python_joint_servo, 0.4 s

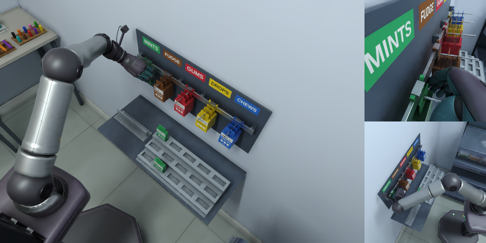R joints -4 51 18 70 112 -72 -19, 713 -6 314, 54 -14 -83, -25 -97 0, 68, tips 15 5 124, 21 88 126, 4 88 126, -13 88 122, -27 89 109. Torso joints 793. Base. Camera 6 -471 1144, 52 20 -83, 42 -91 4
arm.servo_j([-0.063, 0.895, 0.310, 1.220, 1.956, -1.255, -0.331])
arm.gripper.move(0.068)
arm.move_thumb(0.015, 0.005, 0.124)
arm.move_index(0.021, 0.088, 0.126)
arm.move_middle(0.004, 0.088, 0.126)
arm.move_ring(-0.013, 0.088, 0.122)
arm.move_little(-0.027, 0.089, 0.109)
torso.move(0.793)
base.move(0.000, 0.000, 0.000)

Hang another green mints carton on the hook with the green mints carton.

arm.servo_j([-0.065, 0.838, 0.322, 1.279, 1.976, -1.279, -0.320])
arm.gripper.move(0.067)
arm.move_middle(0.004, 0.088, 0.125)
arm.move_little(-0.027, 0.090, 0.109)
